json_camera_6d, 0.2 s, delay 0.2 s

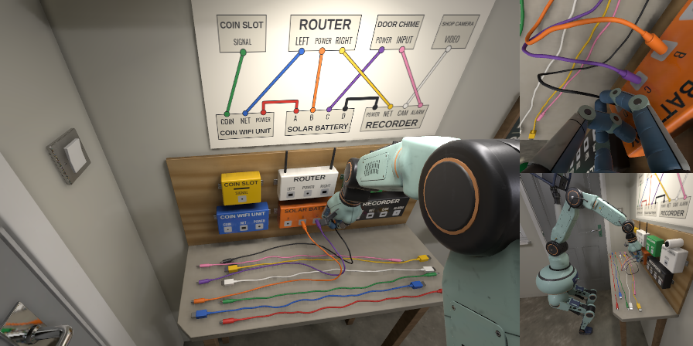R 237 163 748, -3 63 77, -13 -77 63, 15, tips 0 29 101, 7 -6 142, -7 -6 142. Base. Head -8 34. Camera 1428, 0 -83 -56
{"arm": {"position": [0.237, 0.163, 0.748], "rotation": [-0.991, 0.081, -0.104, -0.129, -0.768, 0.627], "gripper": 0.015, "thumb": [0.000, 0.029, 0.101], "index": [0.007, -0.006, 0.142], "middle": [-0.007, -0.006, 0.142]}, "base": [0.000, 0.000, 0.000], "head": [-0.132, 0.595]}

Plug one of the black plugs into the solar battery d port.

{"arm": {"position": [0.238, 0.164, 0.744], "rotation": [-0.991, 0.083, -0.104, -0.129, -0.775, 0.619], "gripper": 0.021, "thumb": [0.000, 0.029, 0.101], "index": [-0.013, 0.000, 0.133], "middle": [0.013, 0.000, 0.133]}, "base": [0.000, 0.000, 0.000], "head": [-0.131, 0.597]}
